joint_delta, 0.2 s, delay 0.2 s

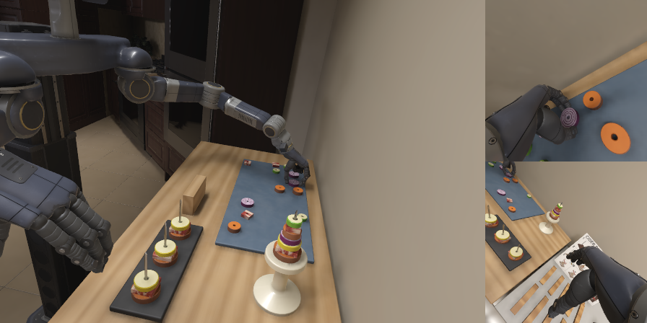R joints 76 81 -42 82 90 -102 -24, 441 -433 273, 0 1 -100, 88 48 0, 96, tips 15 -12 123, 21 106 124, 4 106 125, -13 107 122, -28 104 102. L joints 50 82 -97 60 63 -49 40, 656 399 27, 0 0 -100, -95 -32 0, 37, tips 15 -19 125, 24 -71 126, 6 -71 126, -10 -40 66, -22 -39 60. Torso joints 584. Base. Camera 717 -625 542, -24 88 -42, 94 32 12

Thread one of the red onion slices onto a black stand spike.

R500502501499501499500500 L507529504524518479506483t501489497i500504499m500503499r500500497l501500497 T499 B500500500
